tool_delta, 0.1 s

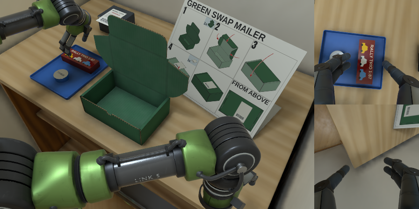R 173 600 252, 44 85 27, 58 -50 64, 79, tips 0 -49 146, 12 48 147, -12 48 147. L -301 629 844, -32 93 21, 55 0 84, 74, tips 0 46 146, 12 -45 147, -12 -45 147. Base. Camera 724, 0 75 66, 100 0 0

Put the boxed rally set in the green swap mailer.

R500500500500500500501t500500500i500500500m500500500 L488500526500500500501t500500500i500500500m500500500 B500500500
